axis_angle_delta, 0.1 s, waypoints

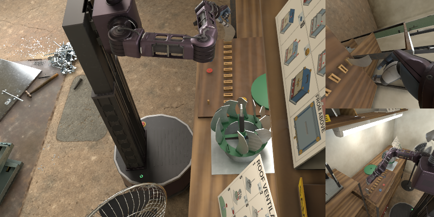R 492 117 176, 50 -7 -86, 18 98 3, 9, tips 12 24 105, 13 54 105, 6 37 62, -8 34 56, -18 33 50. Base. Camera 379 -1284 1356, -13 62 -77, 98 -2 -18

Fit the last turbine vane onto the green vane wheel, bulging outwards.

position: -0.5 3.8 -1.5; rotation: -0.40 0.18 0.90 3.8; gripper: 0.9; thumb: 0.0 0.0 0.0; index: 0.0 0.0 0.0; middle: 0.0 0.0 -0.1; ring: 0.0 0.0 0.0; little: 0.0 0.0 0.0
base: 0.0 0.0 0.0
